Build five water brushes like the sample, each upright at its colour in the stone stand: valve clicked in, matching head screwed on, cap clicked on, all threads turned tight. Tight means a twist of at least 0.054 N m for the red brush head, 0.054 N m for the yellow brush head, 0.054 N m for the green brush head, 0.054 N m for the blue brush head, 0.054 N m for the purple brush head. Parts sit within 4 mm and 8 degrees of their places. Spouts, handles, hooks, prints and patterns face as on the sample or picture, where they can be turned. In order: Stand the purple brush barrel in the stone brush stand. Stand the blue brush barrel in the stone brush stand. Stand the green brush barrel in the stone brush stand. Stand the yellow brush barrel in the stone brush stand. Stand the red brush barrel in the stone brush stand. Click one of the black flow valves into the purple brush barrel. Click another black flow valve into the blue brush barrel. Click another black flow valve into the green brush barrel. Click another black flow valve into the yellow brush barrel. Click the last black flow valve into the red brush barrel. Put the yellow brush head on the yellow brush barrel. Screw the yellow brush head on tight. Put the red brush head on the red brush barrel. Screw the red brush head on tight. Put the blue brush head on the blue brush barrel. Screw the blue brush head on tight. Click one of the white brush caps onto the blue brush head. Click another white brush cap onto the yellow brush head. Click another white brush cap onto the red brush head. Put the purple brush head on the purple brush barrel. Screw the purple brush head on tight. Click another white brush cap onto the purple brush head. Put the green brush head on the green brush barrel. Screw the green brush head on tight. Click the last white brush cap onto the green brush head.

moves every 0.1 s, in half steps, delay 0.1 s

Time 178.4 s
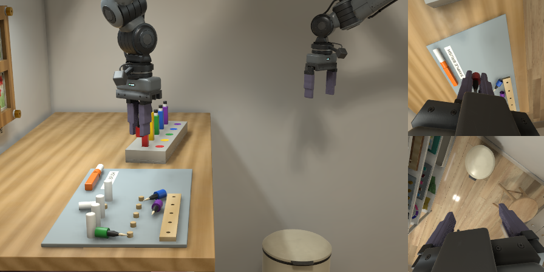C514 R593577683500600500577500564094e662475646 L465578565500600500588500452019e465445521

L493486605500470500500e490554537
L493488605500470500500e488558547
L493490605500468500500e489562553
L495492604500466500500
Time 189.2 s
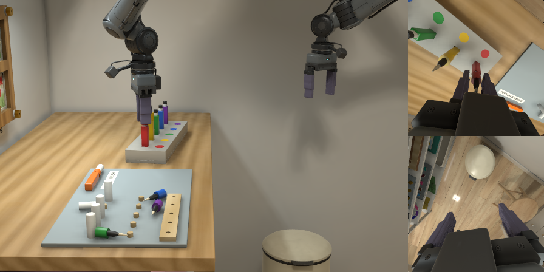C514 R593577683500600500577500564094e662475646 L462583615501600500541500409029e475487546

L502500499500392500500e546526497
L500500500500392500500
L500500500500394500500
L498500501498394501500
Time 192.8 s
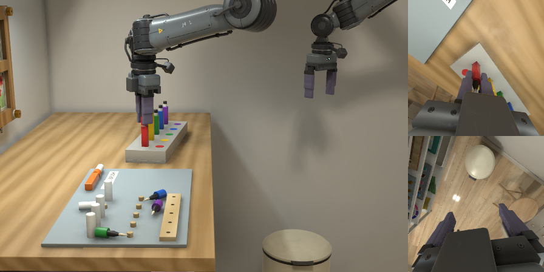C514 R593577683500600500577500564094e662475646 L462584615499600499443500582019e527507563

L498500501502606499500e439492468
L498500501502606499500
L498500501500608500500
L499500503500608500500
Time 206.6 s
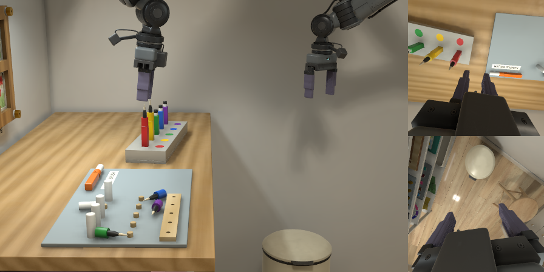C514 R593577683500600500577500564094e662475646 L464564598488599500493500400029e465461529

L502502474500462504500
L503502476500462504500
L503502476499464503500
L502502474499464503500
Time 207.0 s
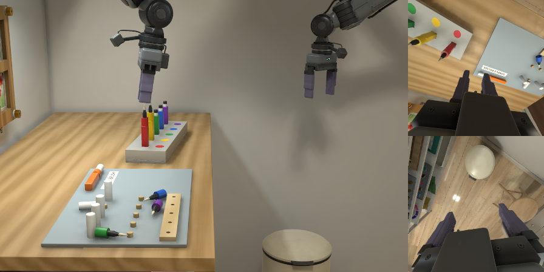C514 R593577683500600500577500564094e662475646 L464565593485599497522500402029e466460527

L502504474499462503500
L504504473497462504500
L504504473497464504500
L504504473497464504500
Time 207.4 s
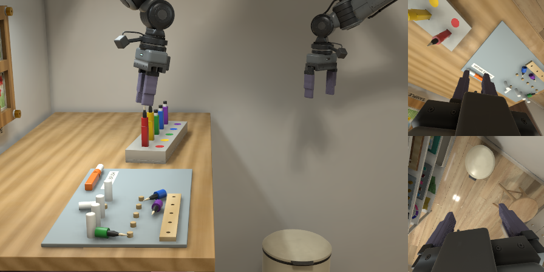C514 R593577683500600500577500564094e662475646 L465565587484598491549500413029e467460526

L503506471497462504500
L504506473497462504500
L506506472496462502500
L506506472498462501500
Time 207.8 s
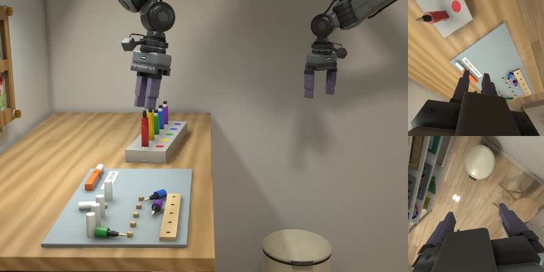C514 R593577683500600500577500564094e662475646 L466567581485598485572500430029e468460525

L505506475499464503500
L506508472496464502500
L506508472496462502500
L504508473496462502500
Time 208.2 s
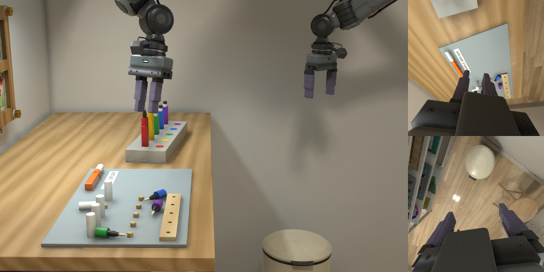C514 R593577683500600500577500564094e662475646 L467568575489597479589500454029e469460525

L505506475496466500500
L505504484498478501500
hold
hold
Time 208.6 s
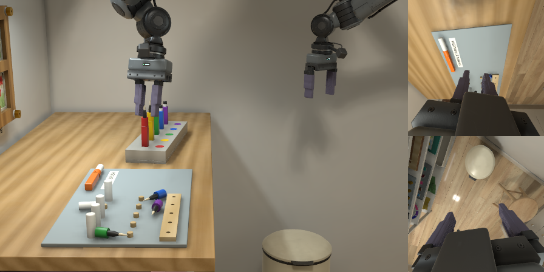C514 R593577683500600500577500564094e662475646 L468569570493597476596500473029e470460524

hold
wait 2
L503504489497484499500
L504508478496468500500
L506510472496462500500
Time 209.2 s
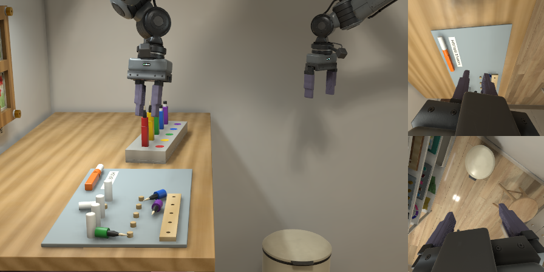C514 R593577683500600500577500564094e662475646 L469570569494597475597500478029e470461524

L508510471496462500500
L507510474496462502500
L507510474497462499500
L507508474497464499500
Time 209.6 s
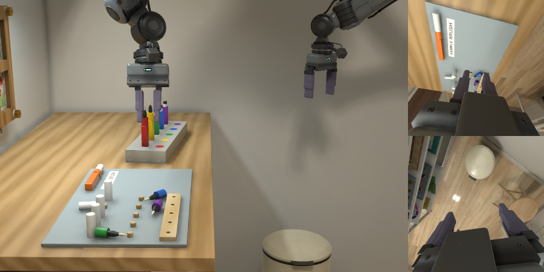C514 R593577683500600500577500564094e662475646 L470572563502596471600500507029e471461523

L507508474496464500500
L507510474497462499500
L506512477497462499500
L507510474496464497500
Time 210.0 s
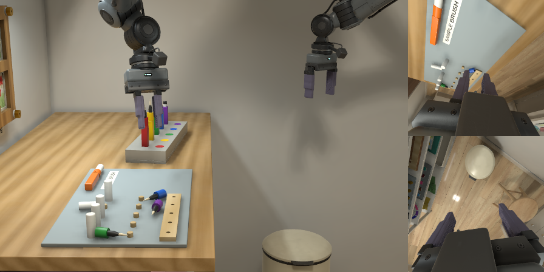C514 R593577683500600500577500564094e662475646 L472574558511595471594500535029e471459522

L509510478496464497500
L506510477497462499500
L506512477497462499500
L506512477496462497500
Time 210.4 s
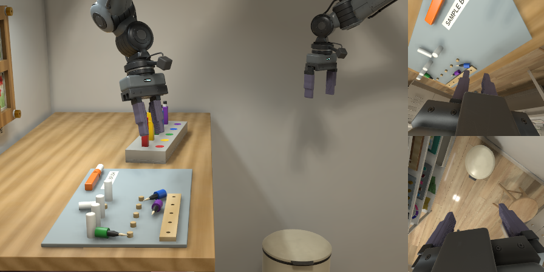C514 R593577683500600500577500564094e662475646 L473576553520594473580500560029e472458521

L507512478498462496500
L508512480498464496500
L509512478498464496500
L506512481499462498500
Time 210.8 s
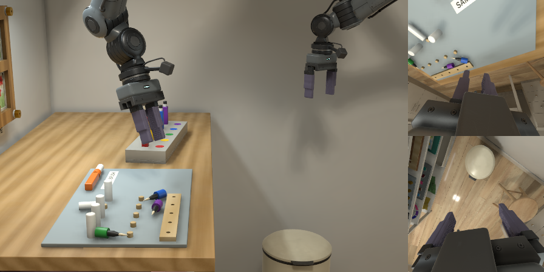C514 R593577683500600500577500564094e662475646 L475579547530593478560500580029e473458520

L505512479498462496500
L505512479498462496500
L506514481499462498500
L506514481498464496500
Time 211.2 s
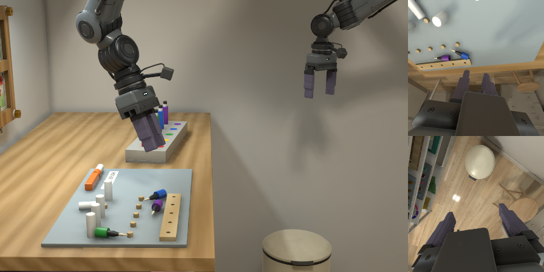C514 R593577683500600500577500564094e662475646 L476582543537592487534500594029e475457518

L505514484500464496500
L503512485501462497500
L505512484501462497500
L503514485500464496500
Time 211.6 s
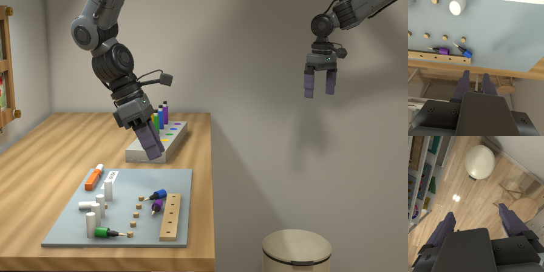C514 R593577683500600500577500564094e662475646 L477585539542591498506500600029e477458517

L504514487500464496500
L504514487501462497500
L503514485501462497500
L503516487501462497500
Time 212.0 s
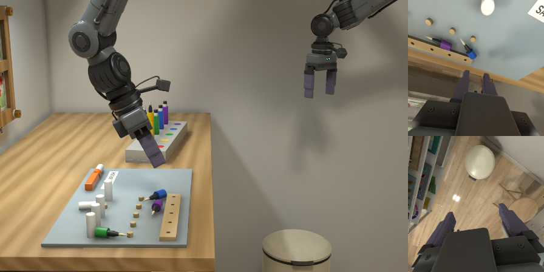C514 R593577683500600500577500564094e662475646 L478588536543590511477499597029e480460516

L500516491501462497500
L500514491501462497500
L501514493501464497500
L502516495503464496500
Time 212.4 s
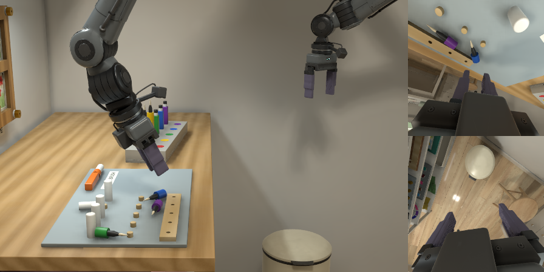C514 R593577683500600500577500564094e662475646 L478591534540588524450500586029e485463515

L498516496503464496500
L499512498502470499500
L498508501502476499500
L500504500500486500500
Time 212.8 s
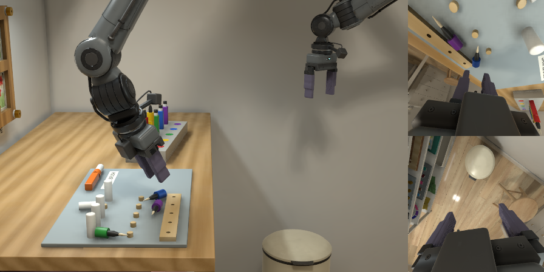C514 R593577683500600500577500564094e662475646 L478594533535587535429500571029e490467515

L498502501
hold
hold
L499522498502502499500
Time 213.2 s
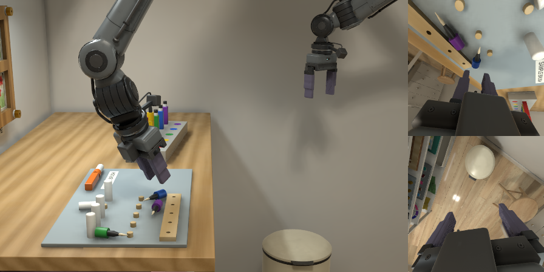C514 R593577683500600500577500564094e662475646 L478595533532587537425500566029e491468515

L497542499501502497500
L498538505501502497500
L498526501500502500500
L501516497
